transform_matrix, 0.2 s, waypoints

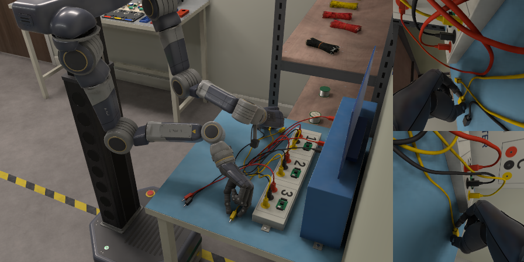R 549 -222 13, 4 -67 -74, 100 6 -1, 8, tips 15 30 124, 15 63 125, 6 43 74, -10 40 66, -21 40 59. L 508 212 13, -32 58 -74, -87 -49 0, 4, tips 15 -33 124, 16 -60 125, 7 -43 71, -10 -41 63, -21 -40 57. Base. Camera 850 -964 896, -39 70 -59, 89 45 -5
right matrix: -0.048 0.998 0.036 0.549 0.741 0.060 -0.669 -0.222 -0.670 -0.005 -0.743 0.013; gripper: 0.008; thumb: 0.015 0.030 0.124; index: 0.015 0.063 0.125; middle: 0.006 0.043 0.074; ring: -0.010 0.040 0.066; little: -0.021 0.040 0.059
left matrix: 0.367 -0.872 -0.324 0.508 -0.648 -0.490 0.584 0.212 -0.668 -0.004 -0.744 0.013; gripper: 0.004; thumb: 0.015 -0.033 0.124; index: 0.016 -0.060 0.125; middle: 0.007 -0.043 0.071; ring: -0.010 -0.041 0.063; little: -0.021 -0.040 0.057
base: 0.000 0.000 0.000

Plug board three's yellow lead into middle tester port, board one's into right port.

right matrix: -0.050 0.998 0.036 0.549 0.742 0.061 -0.668 -0.222 -0.669 -0.007 -0.743 0.012; index: 0.015 0.064 0.126
left matrix: 0.366 -0.872 -0.326 0.508 -0.648 -0.490 0.583 0.213 -0.668 -0.002 -0.744 0.012; gripper: 0.005; thumb: 0.015 -0.032 0.124; index: 0.016 -0.061 0.125; middle: 0.006 -0.043 0.071
